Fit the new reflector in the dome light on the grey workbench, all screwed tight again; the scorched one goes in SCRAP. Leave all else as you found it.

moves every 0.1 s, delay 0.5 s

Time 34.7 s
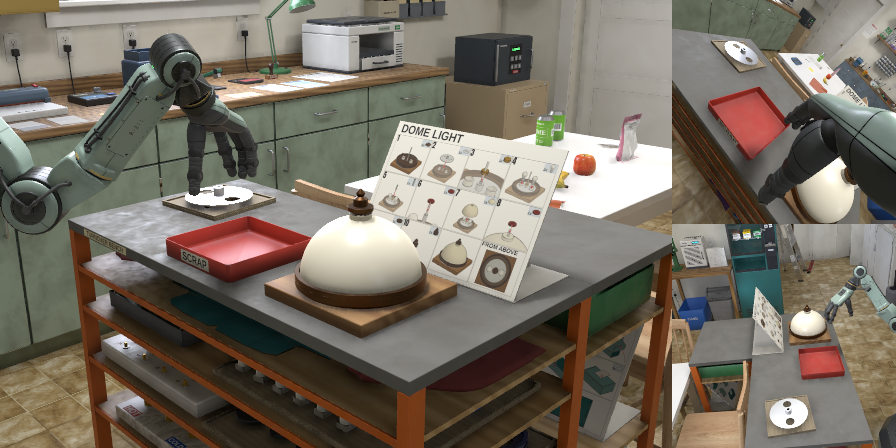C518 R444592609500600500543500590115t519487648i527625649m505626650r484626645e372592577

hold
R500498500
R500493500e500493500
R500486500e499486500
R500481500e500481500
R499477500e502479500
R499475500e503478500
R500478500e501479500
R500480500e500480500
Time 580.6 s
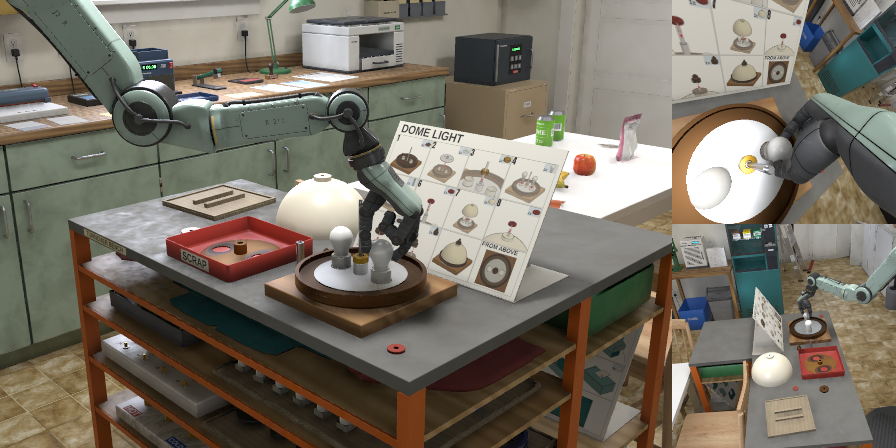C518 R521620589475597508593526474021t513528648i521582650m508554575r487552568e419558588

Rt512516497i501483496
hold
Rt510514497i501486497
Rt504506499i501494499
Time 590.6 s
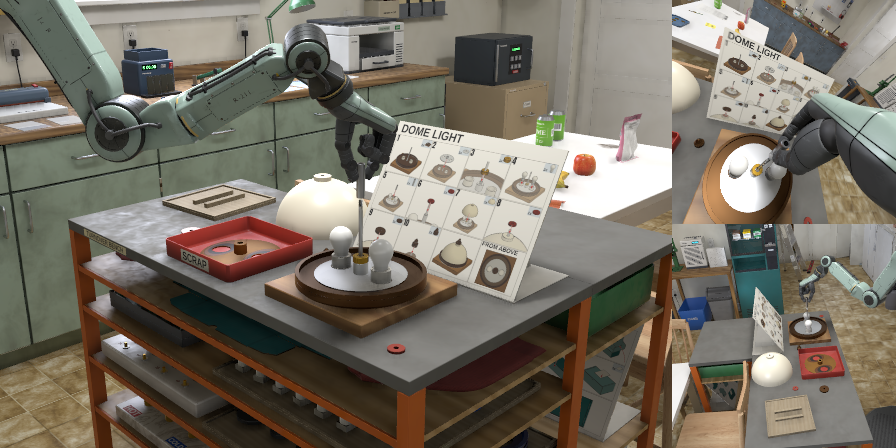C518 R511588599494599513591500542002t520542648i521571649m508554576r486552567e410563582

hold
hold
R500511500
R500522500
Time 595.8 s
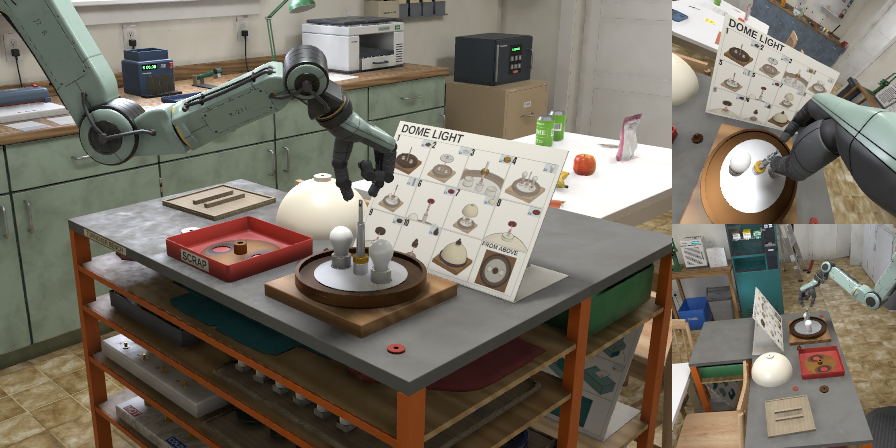C518 R511594598494599513591500542016t520531648i520581650m508553589r487548580e408564583

Rt500467502i499534501
Rt500463498i500536496
Rt501472496
hold
hold
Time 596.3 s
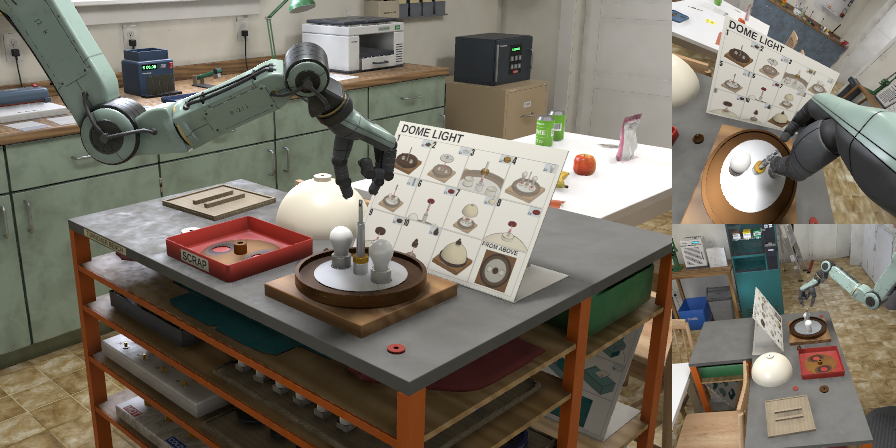C518 R511594598494599513591500542026t519526650i519589652m508553589r487548580e408564583

Ri500506498
hold
hold
hold
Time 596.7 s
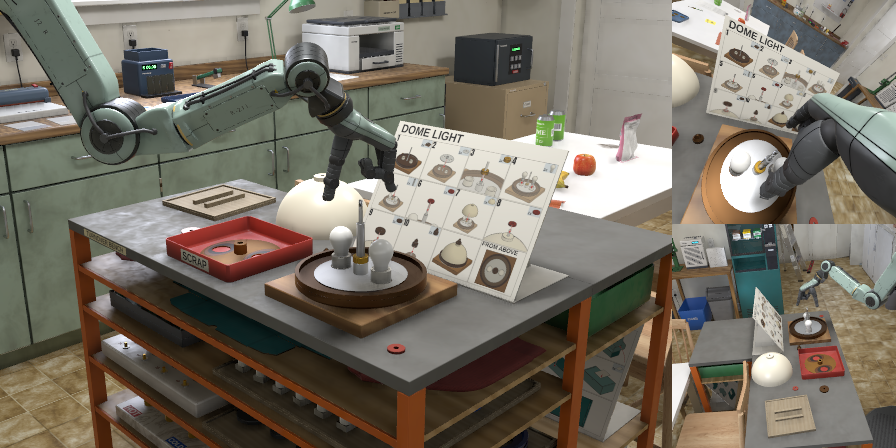C518 R511594598494599513591500542080t520487648i520619650m508553589r487548580e408564583

R492504514500501500500t500508501i500497500
R483509529t500511501i500493500
R477512538500501500500t500513501i500491500
R475512542t500511500i500493499
R475513543501501500500t500511500i500493499
R475513542501502500500t500510499i500492500
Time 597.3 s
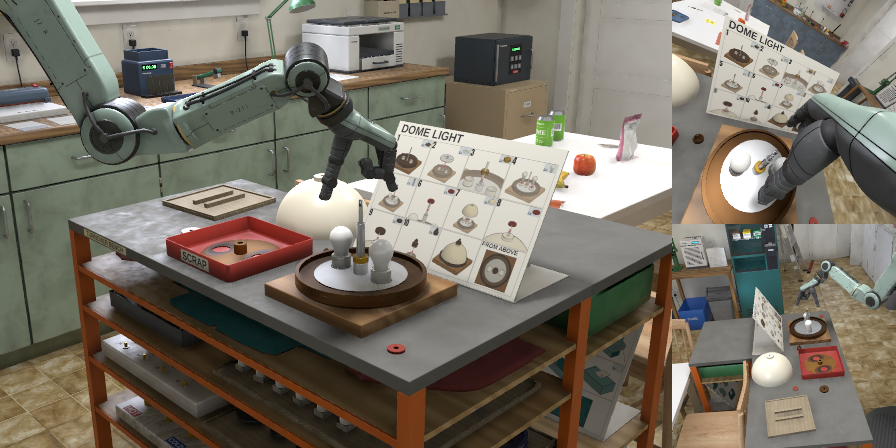C518 R510595601494599513591500541079t520488648i520620650m508553589r487548580e406565584

R475513542t500510494i500490496
R475513542501501500500t500512486i500489490
R475513543501502500500t501510483i501489485
R475513542i502491485
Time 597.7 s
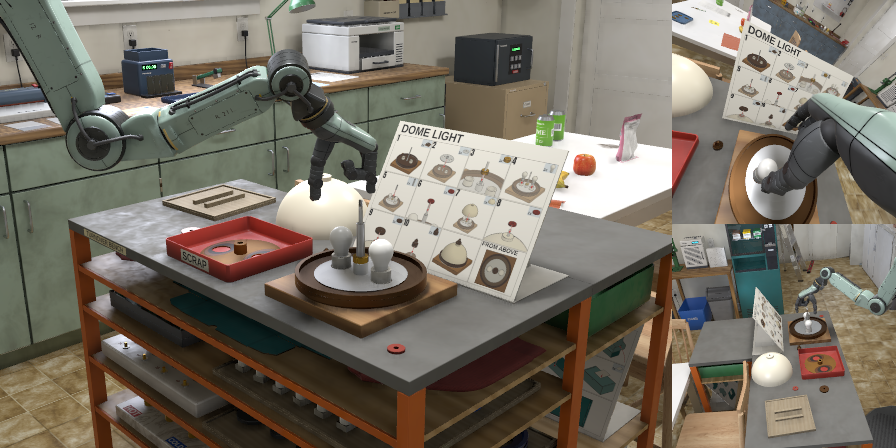C518 R499600619494599513592500539058t520504649i520609650m508553589r487548580e395569589

R475513542501501500500t501506492i502491490
R475513542501501500500t501506496i501497495
R475513542501501501500t501505498i501497499
R475513542501502501500t500502499i500500499
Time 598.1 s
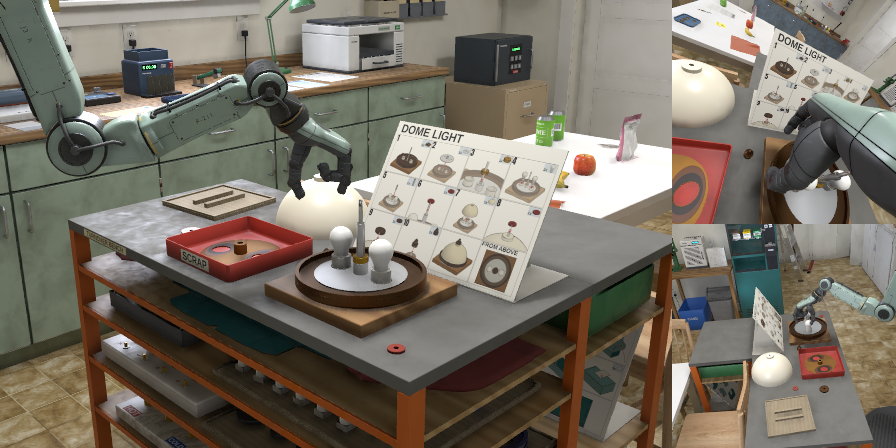C518 R489605635495599514593500537038t520518640i520596643m508553589r487548580e384572593

R475513542t500497500i500499500
R475513542501501500500t500499500i500499500
R475513542501501500500t500502500i500498500
R475513542501501500500t501506499i501495499m500500497r500500497
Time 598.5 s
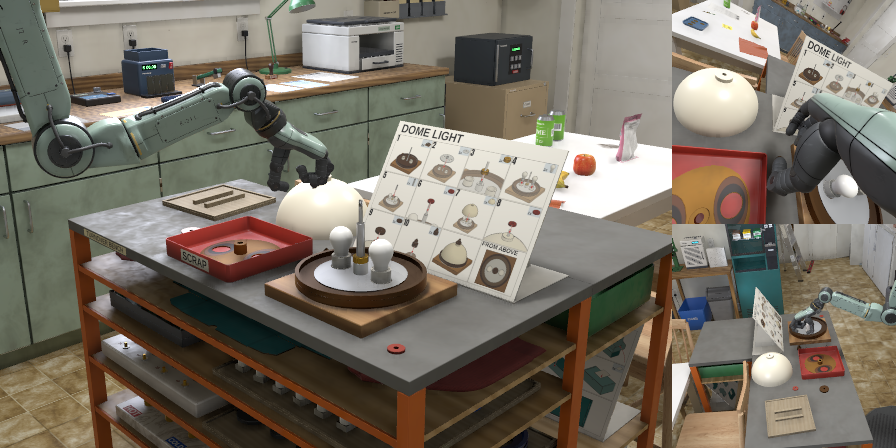C518 R477612657494599514594500535025t522526629i522587630m508553589r487548580e378573595

R475512543501501500500t501500500i500499500m500500501r500499500
R476512542501501500500t500499500i500501500r500500501
R476513542501502500500t500498501r500500502
R475514541
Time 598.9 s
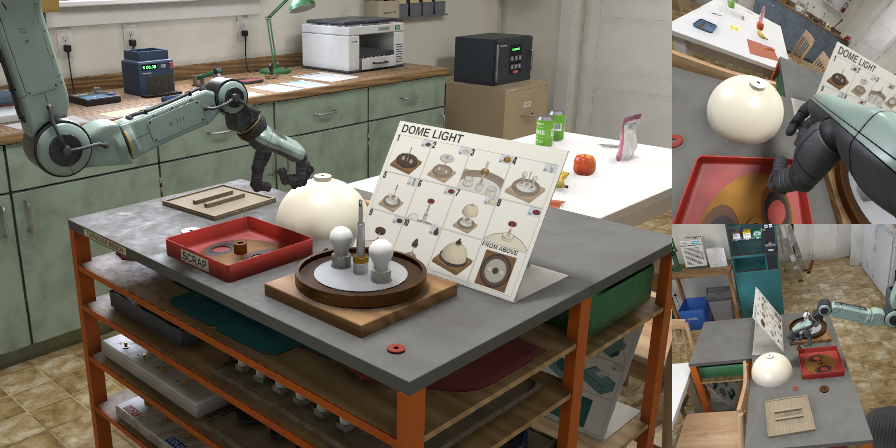C518 R465618676495599515595500533025t522525629i522586630m508553589r487548580e376573598

R478521537501501501500
R482528530
R490530517
R497526506501500500500
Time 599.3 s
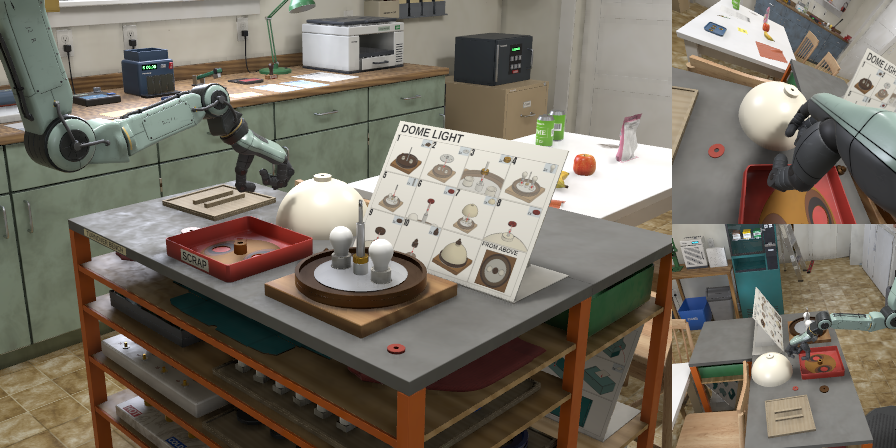C518 R454624695495599516595500530023t522527628i522585630m508553590r487548580e376572605

R499515500
hold
hold
hold
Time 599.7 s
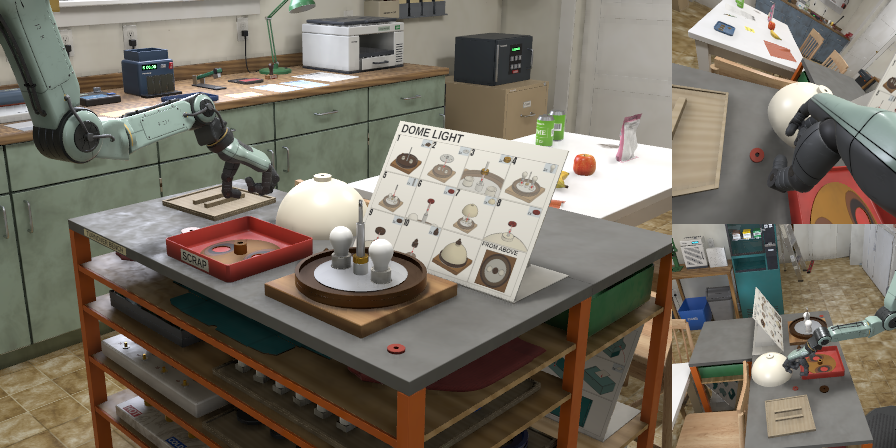C518 R446633708495599516596500529024t522527629i522585630m508553590r487548580e378570612

hold
hold
hold
R498509506
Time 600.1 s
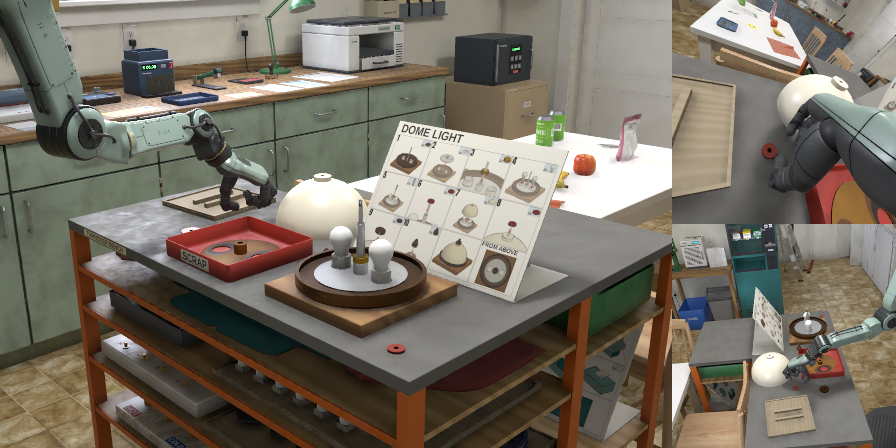C518 R446639708495598517596500529024t522527629i522585630m508553590r487548580e378570613

R496518513
R496520512
R498519507t500502500i500499501
R499512503t500505500i501496501
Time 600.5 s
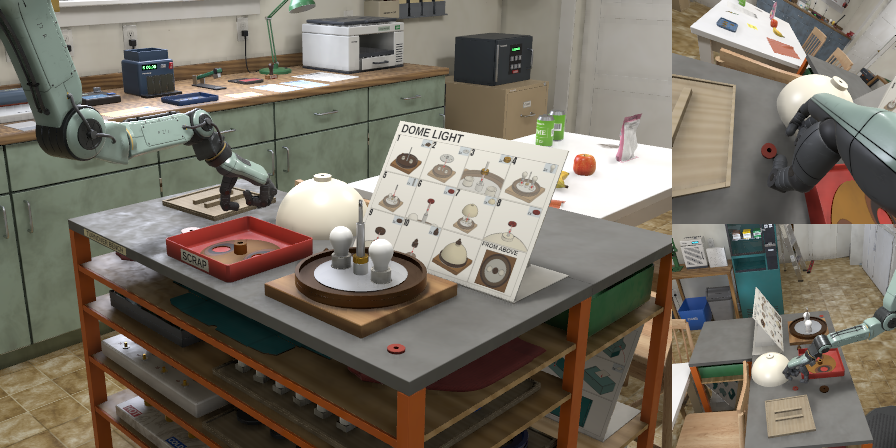C518 R446639708495598517596500529024t522527629i522585630m508553590r487548580e378570613

R500504500t500503499i500497499m500500499r500500499
Rt500507498i501494498m500499496r500500497
Rt501507497i501493497r500500496
Rt500505499i500495499m500500496
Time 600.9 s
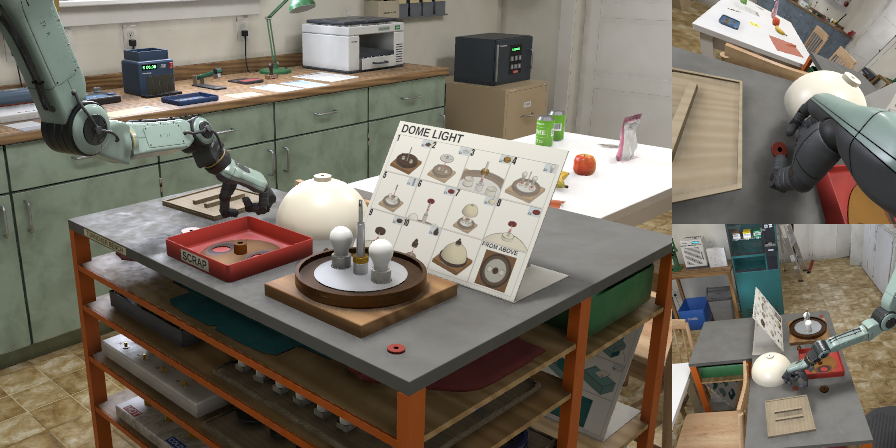C518 R445646713495598516596500529024t522527629i522585630m508553590r487548580e380568618

Rt500505499i500496499m500500496r500500496
Rm500500496
Rt501506499i501495499m500500496r500500497
Rt501506498i501494498m501500496r500501497
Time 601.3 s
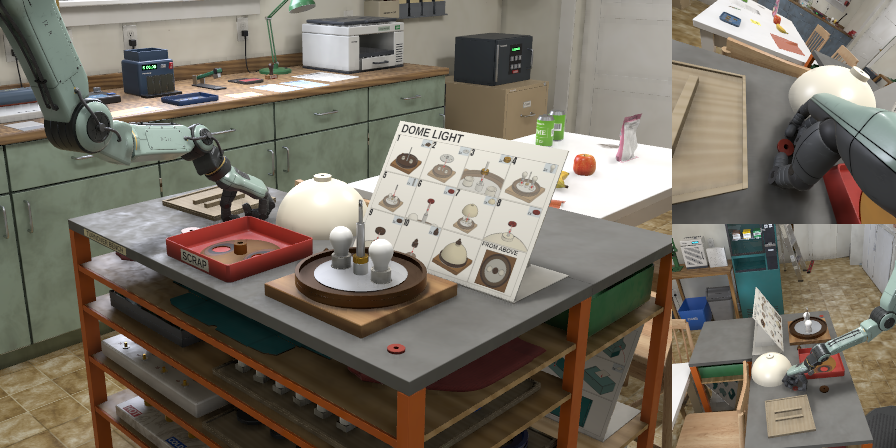C518 R445648713495598517596500529015t522532628i523580629m508552588r487548578e380568618

Rt500507498i501493498m501500496r500501497
Ri501492498m500500496r500501497
R500499500t500508497i501492497r500501497
R500487499t501509497i502491497m500501498
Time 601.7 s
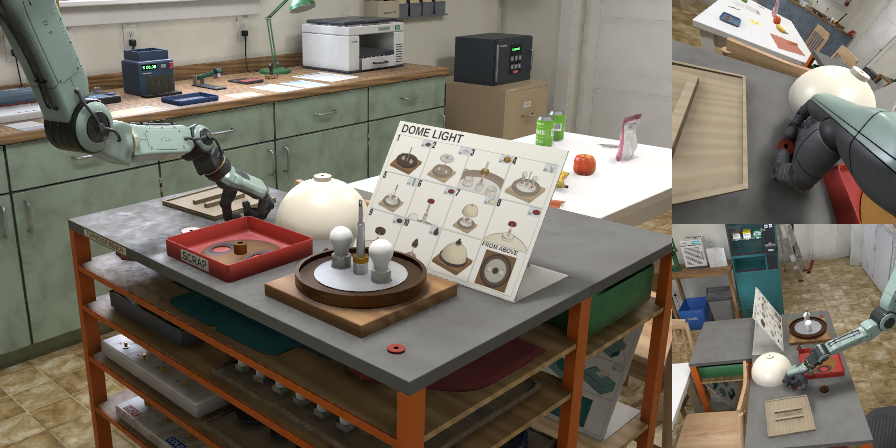C518 R445648713495598517596500529010t523536627i523578629m508552583r487548574e380568618

R502472497t501509496r500501498
R507463488t502511495i502490496m500501499r500502498
R512462478m500501499
R518470468
